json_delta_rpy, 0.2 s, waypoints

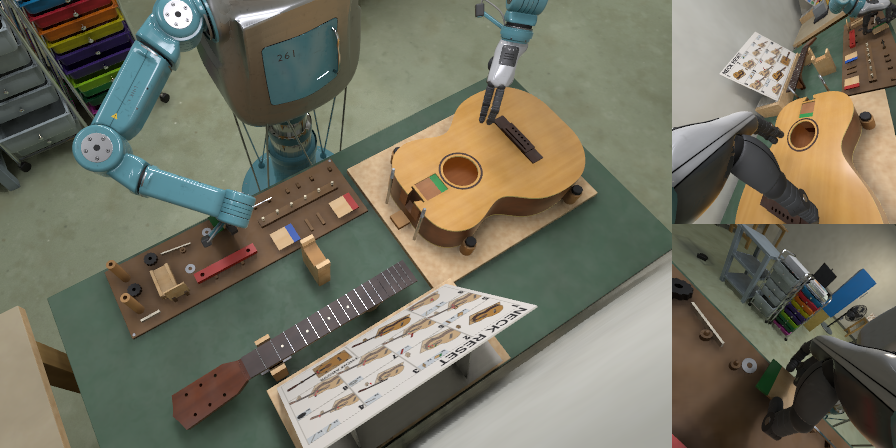R 310 -339 21, 0 0 -100, -100 -8 0, 28, tips 16 17 107, 17 77 108, 6 43 69. L 461 303 229, 0 0 -100, -71 71 0, 96, tips 15 12 123, 21 -106 124, 4 -106 125. Base. Camera 919 -389 1089, -38 24 -89, 52 85 0

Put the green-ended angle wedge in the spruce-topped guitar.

{"right": {"position": {"x": 0.1, "y": -0.1, "z": 2.4}, "rotation": {"roll": 0.0, "pitch": 0.0, "yaw": -0.1}, "grip": 0.13, "thumb": {"thumb_x": 0.1, "thumb_y": 4.9, "thumb_z": -1.1}, "index": {"index_x": 0.8, "index_y": -5.1, "index_z": -1.3}, "middle": {"middle_x": 0.0, "middle_y": 0.0, "middle_z": -3.0}}, "base": {"forward": 0.1, "left": 0.0, "turn_left": 0.0}}
